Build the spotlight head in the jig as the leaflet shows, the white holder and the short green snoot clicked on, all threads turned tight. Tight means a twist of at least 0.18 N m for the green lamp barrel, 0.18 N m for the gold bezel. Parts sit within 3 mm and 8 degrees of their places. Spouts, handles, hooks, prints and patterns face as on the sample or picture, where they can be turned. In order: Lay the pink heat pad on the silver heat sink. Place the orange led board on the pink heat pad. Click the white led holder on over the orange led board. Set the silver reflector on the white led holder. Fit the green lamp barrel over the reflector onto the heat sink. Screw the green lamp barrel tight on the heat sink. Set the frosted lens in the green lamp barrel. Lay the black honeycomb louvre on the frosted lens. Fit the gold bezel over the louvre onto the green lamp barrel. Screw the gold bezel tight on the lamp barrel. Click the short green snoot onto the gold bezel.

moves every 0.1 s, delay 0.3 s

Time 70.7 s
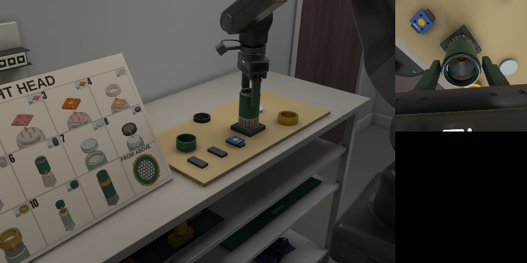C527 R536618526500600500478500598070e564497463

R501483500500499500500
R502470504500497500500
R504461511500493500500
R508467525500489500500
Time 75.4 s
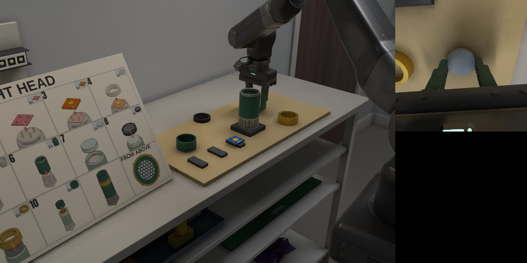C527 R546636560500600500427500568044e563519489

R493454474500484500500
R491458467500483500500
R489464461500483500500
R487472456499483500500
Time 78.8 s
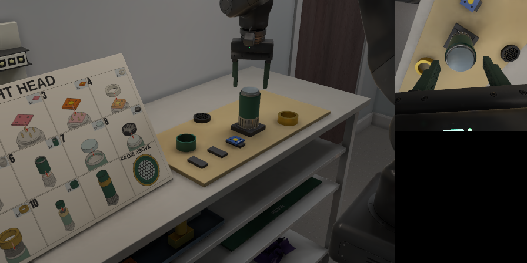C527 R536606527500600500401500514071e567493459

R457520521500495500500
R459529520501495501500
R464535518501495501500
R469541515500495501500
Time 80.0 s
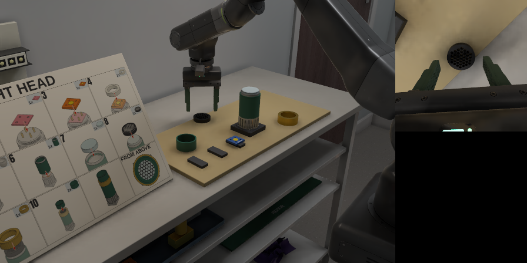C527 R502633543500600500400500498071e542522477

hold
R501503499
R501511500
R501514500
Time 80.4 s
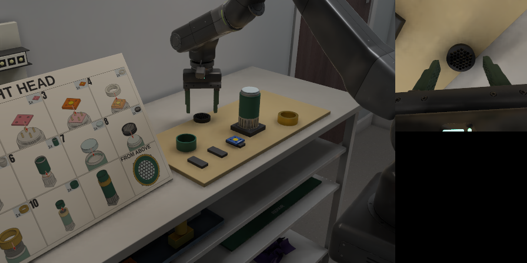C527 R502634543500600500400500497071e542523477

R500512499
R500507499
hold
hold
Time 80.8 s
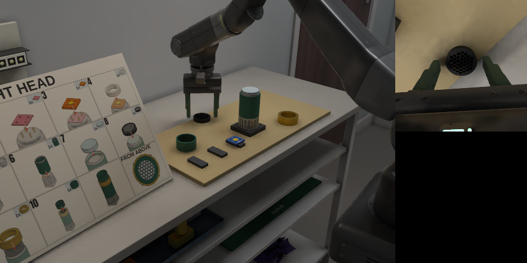C527 R503638544500600500400500497071e541525478

hold
R501499499500500500475
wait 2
R500499499
hold
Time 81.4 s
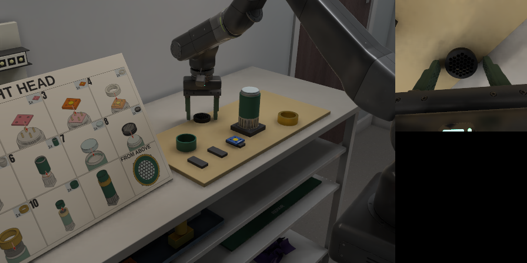C527 R503640544500600500400500497071e541526479

hold
R501494499
R501484499500499500500
R503471498500497500500
R507461496500495500500
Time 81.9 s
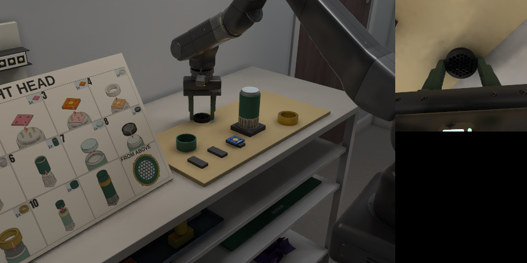C527 R503640544500600500400500497052e540526479

R513454492500493500500
R520451489500491500500
R527453486500489499500
R533457483500489499500
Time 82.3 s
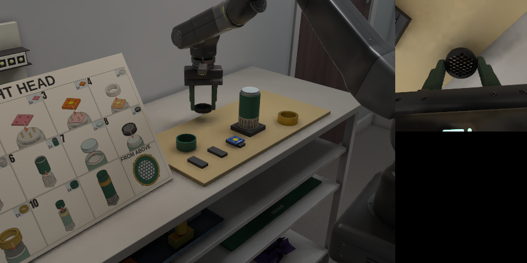C527 R504629543500600500400500493052e544520476

R538465480500489500500
R542472478500489500500
R542482478499489500500
R538493479499490499500
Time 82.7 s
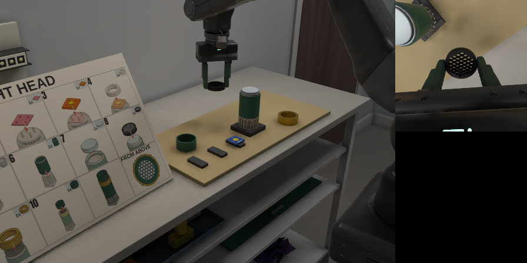C527 R515610537500600501402500478052e554505467

R529504484500492499500
R517510491500494500500
R507510496500497500500
hold
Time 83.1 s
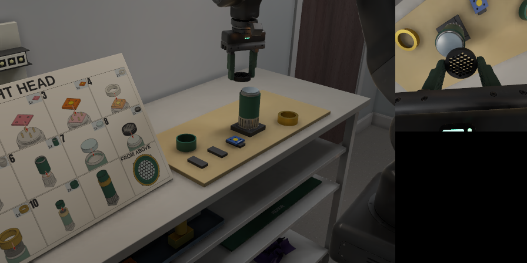C527 R532602529500600500407500463052e566493458

hold
hold
R501503499
R501506499
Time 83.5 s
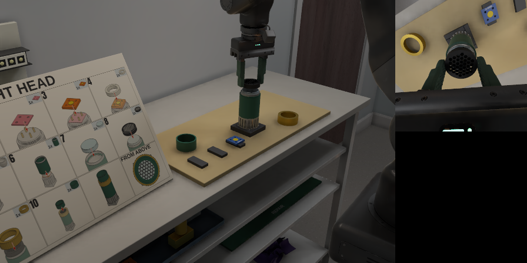C527 R536605526500600500409500458052e567493458

R501507499
R500506499
R500505499
R500504499
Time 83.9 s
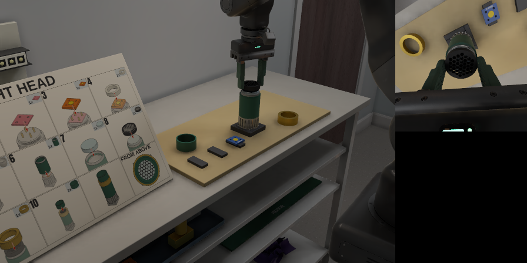C527 R536607526500600500409500458052e567493459

hold
hold
hold
hold
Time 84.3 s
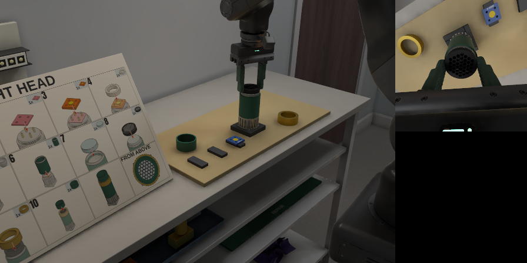C527 R536609526500600500409500458052e566494460

R501500499
hold
hold
R501500499500499500527
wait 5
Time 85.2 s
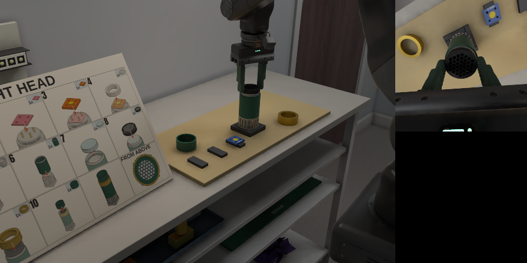C527 R536609526500600500410500457058e566494460

R501494500
R503485501500498500500
R511478504501491500500
R523476508500482500500
R535483513500472500500
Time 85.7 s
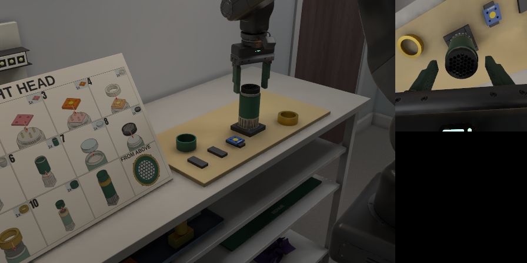C527 R537609526500600500410500457079e567494460

R543497517500463500500
R544513518500457500500
R541526516500455500500
R534536513500455500500
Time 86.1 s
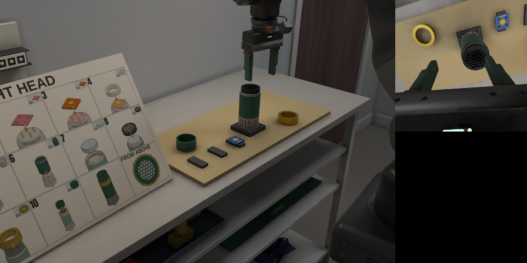C527 R545600530500600500423500436079e573491458

R526543509500456500500
R518544506501458500500
R511540503501461500500
R506531501501468500500
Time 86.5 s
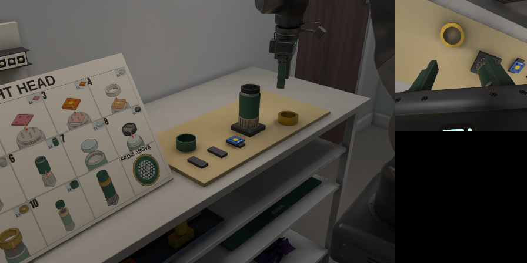C527 R562610537499600500476499403079e577494467

R503522500501478500500
R501513499501487500500
hold
R500500499500499500500
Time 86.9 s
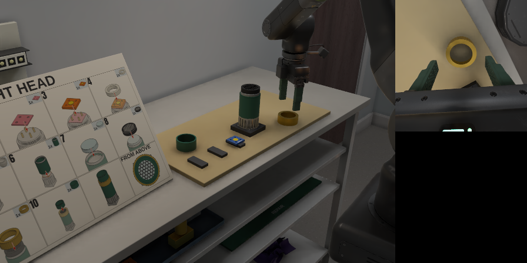C527 R568628540499600499532500405079e576502477

hold
hold
R500506498500495499500
R500512498500491499500
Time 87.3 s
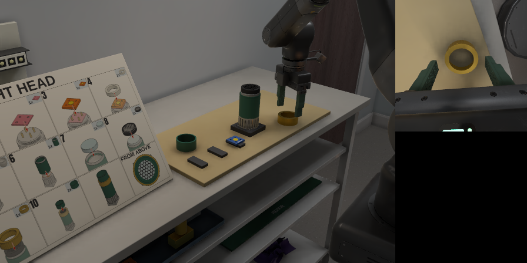C527 R568631540499600500542500409079e576503479

R500515498500493500500
R500513498
R500510498
R500507499
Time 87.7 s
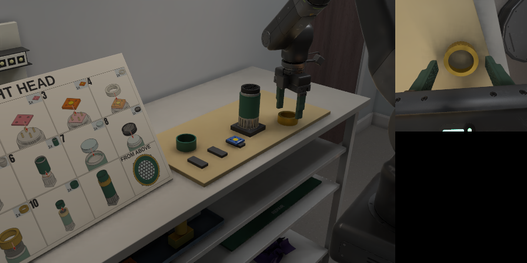C527 R568634540500600500548499412079e575505480

R500504499
hold
hold
hold
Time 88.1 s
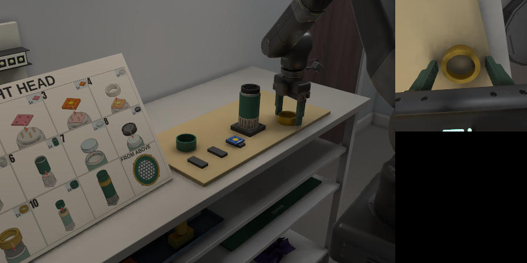C527 R568639540500600500550500414079e574507483

hold
hold
R500498499
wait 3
R500499499500500500476
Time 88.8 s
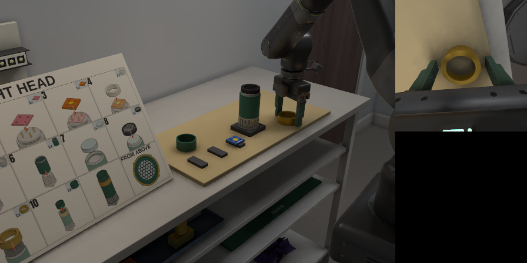C527 R568639540500600500550500414079e574508483

hold
hold
hold
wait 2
R500494499
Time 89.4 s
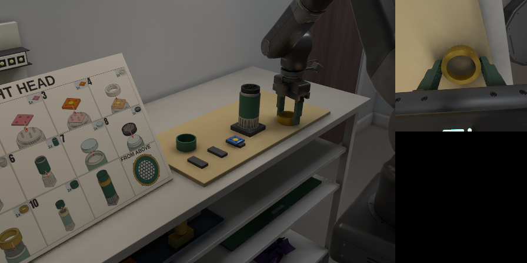C527 R568639540500600500550500414060e574508483

R499484498500498500500
R498471498501491500500
R496460497500482500500
R492452496500473500500
R487448494500465500500
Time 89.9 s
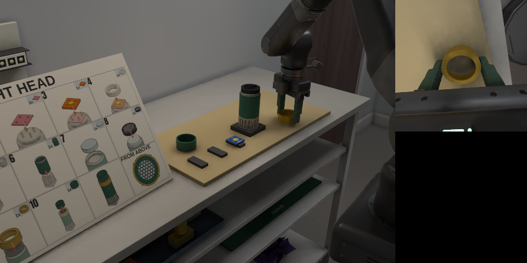C527 R568636540500600500551500414059e574506481

R481449491500460500500
R473453488500458500500
R465461484500458500500
R458471481500458500500
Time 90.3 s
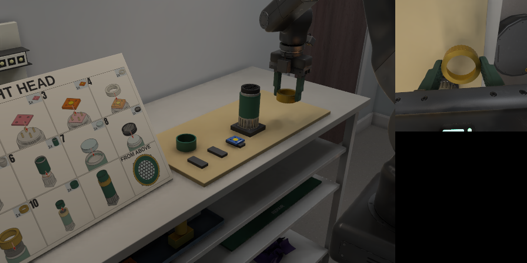C527 R564617538500600500579500439059e577497470

R457483481500460500500
R460496483499463501500
R470505487499470501500
R481510491500479501500
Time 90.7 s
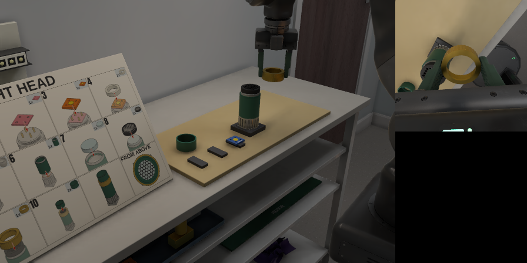C527 R550601532501600500600499496059e574491459

R491508494500488500500
hold
R500500499
hold
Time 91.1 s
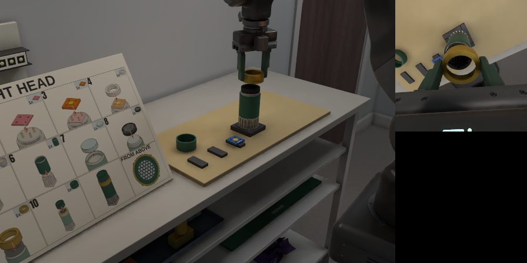C527 R537602527500600500592500540059e569491457

hold
R501503499
R501507500501500501500
R501508500
R501507499
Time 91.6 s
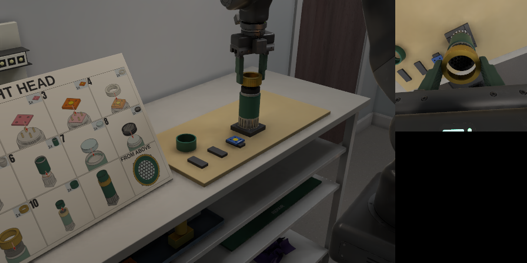C527 R536603526500600500590500544059e568492457

R500507498
R500507499
R500506499
R501505499
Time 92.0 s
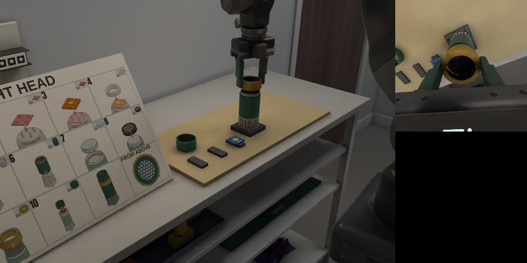C527 R536606526500600500590500544059e567493458

R501505499
R500504499
R500502499
hold
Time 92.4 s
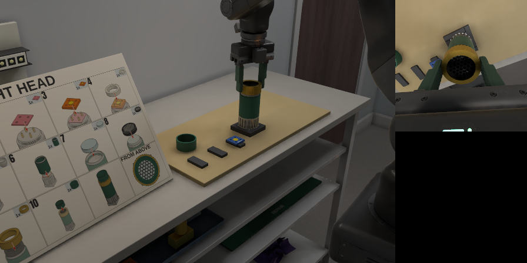C527 R536609526500600500590500544059e567494459

hold
R501502499500516500500
R501502499500533500500
R501502499500548500500
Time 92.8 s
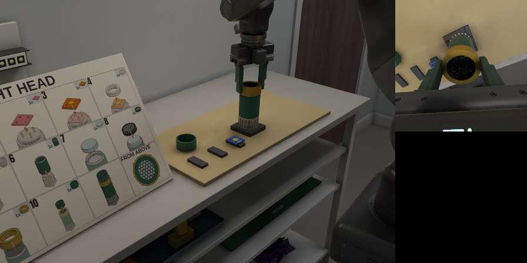C527 R536610526500600501590500544059e566494460

R501502499500556500500
R501502499500560500500
R501502499500561500500
R501502499500562500500
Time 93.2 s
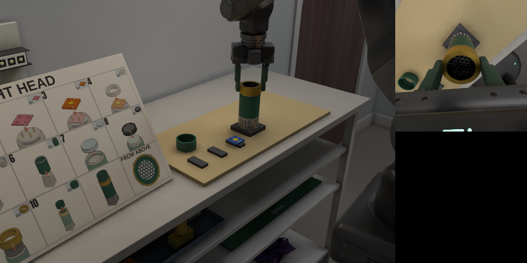C527 R536610526500600500600500493059e566494460

R501502499500562500500
R501502499500561500500
R501502499500561500500
R501502499500562500500
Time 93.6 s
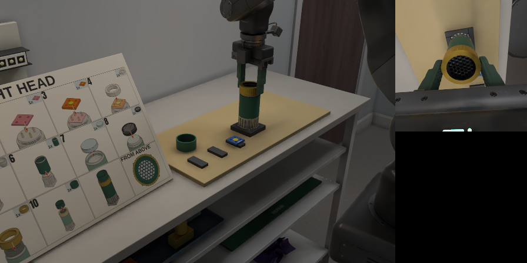C527 R536610526500600500557500418059e566494460

R501502499500562500500
R500502499500561500500
R500502499500561500500
R501502499500561500500
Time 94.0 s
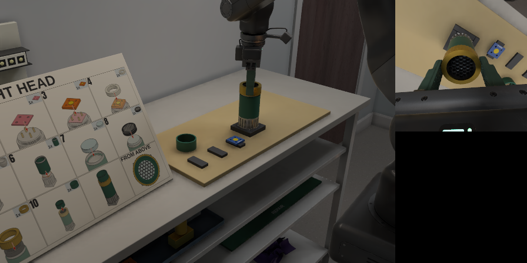C527 R536610526500600500472500404059e566494460

R501502499500561500500
R501502499500562499500
R501501499500562499500
R501501499500561500500
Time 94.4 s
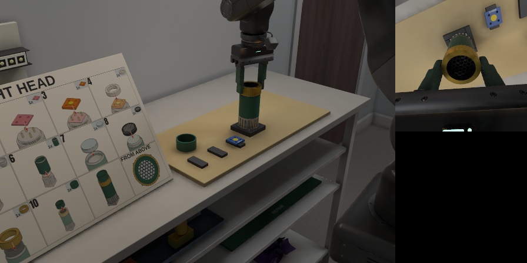C527 R536610526500600500408499460059e566494460

R501501499500561500500
R501501499500561500500
R501501499500562500500
R501501499499562500500
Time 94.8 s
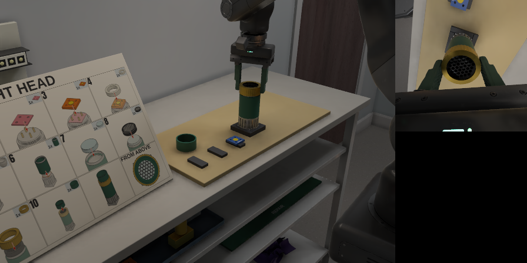C527 R536610526499600500411499547059e566494460

R501501499499561500500
R501501499500561500500
R500501499500560499500
R500501499500552500500
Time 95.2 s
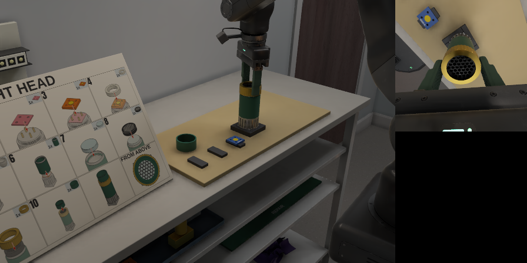C527 R536610526499600500481500598059e566494460

R501501499500540500500
R501501499500523500500
hold
hold
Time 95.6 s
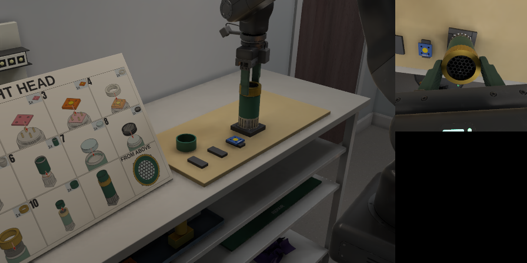C527 R536610526500600501556500583059e566494460

hold
R501499499
hold
hold
hold
R500499499500500500511
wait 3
